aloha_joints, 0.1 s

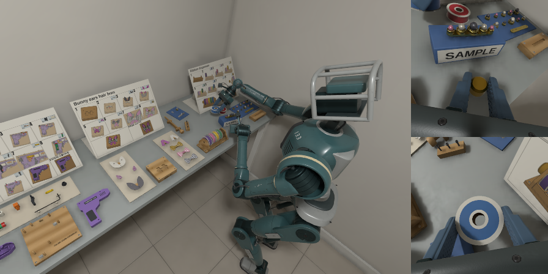R joints 55 36 -32 66 -103 80 -36, 629 -256 76, 32 54 -78, 76 -64 -12, 65. L joints 33 -2 -53 97 -151 59 5, 445 -196 57, 38 -76 -53, -86 -50 9, 24. Torso joints 326. Base. Camera 157 850 894, 32 -67 -67, -85 -51 11
[0.576, -0.041, -0.928, 1.689, -2.635, 1.031, 0.085, 0.22, 0.961, 0.620, -0.564, 1.149, -1.791, 1.395, -0.635, 0.59, 0.326, 0.000, 0.000, 0.000]

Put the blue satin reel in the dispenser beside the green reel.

[0.579, 0.071, -0.815, 1.841, -2.483, 1.162, 0.136, 0.17, 0.979, 0.635, -0.538, 1.254, -1.768, 1.459, -0.263, 0.55, 0.326, 0.000, 0.000, 0.000]
